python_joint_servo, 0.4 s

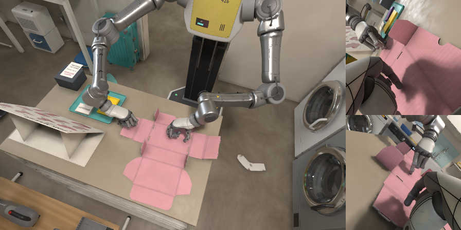R joints 47 51 -51 74 119 -61 -87, 657 -248 10, 12 25 -96, -9 97 24, 26, tips 15 21 122, 17 80 124, 7 47 80, -11 43 72. L joints 41 30 -55 99 49 -53 -30, 640 10 14, 37 2 -93, -5 100 0, 42, tips 12 -10 130, 15 -90 131, 7 -47 80, -11 -44 71. Torso joints 765. Base. Camera 1080 91 896, -53 -14 -84, -32 94 5
right.servo_j([0.816, 0.885, -0.897, 1.292, 2.077, -1.068, -1.518])
right.gripper.move(0.026)
right.move_thumb(0.015, 0.021, 0.122)
right.move_index(0.017, 0.080, 0.124)
right.move_middle(0.007, 0.047, 0.080)
right.move_ring(-0.011, 0.043, 0.072)
left.servo_j([0.722, 0.521, -0.963, 1.735, 0.847, -0.934, -0.517])
left.gripper.move(0.042)
left.move_thumb(0.012, -0.010, 0.130)
left.move_index(0.015, -0.090, 0.131)
left.move_middle(0.007, -0.047, 0.080)
left.move_ring(-0.011, -0.044, 0.071)
torso.move(0.765)
base.move(0.000, 0.000, 0.000)

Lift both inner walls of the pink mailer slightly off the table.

right.servo_j([0.824, 0.898, -0.893, 1.319, 2.077, -1.068, -1.491])
right.gripper.move(0.027)
right.move_thumb(0.015, 0.022, 0.122)
right.move_index(0.016, 0.080, 0.124)
right.move_ring(-0.010, 0.043, 0.071)
left.servo_j([0.718, 0.513, -0.970, 1.710, 0.849, -0.928, -0.522])
left.move_index(0.017, -0.093, 0.133)
torso.move(0.764)
